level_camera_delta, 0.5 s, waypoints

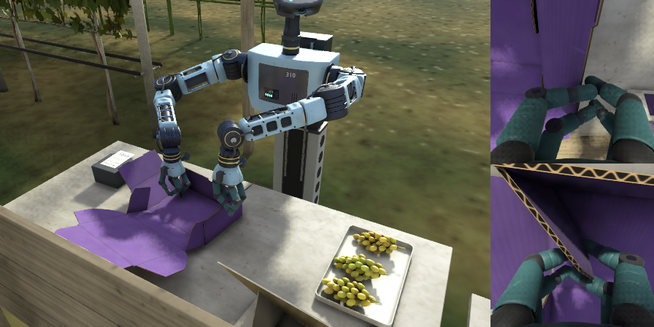R -267 819 1111, -3 100 -6, 85 0 -53, 0, tips 16 6 123, 19 19 129, -19 2 123, -19 -8 126. L -67 699 878, -9 98 -15, 84 0 -54, 0, tips 18 23 131, 19 17 106, -19 24 118, -19 31 132. Base. Camera 856, -1 53 85, 100 1 0

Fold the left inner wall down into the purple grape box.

R501500500500500500500t501516487i500478492m500491495r500514491 L513454506501519497501t500507500i500490506m500489504r500507500 B500500499
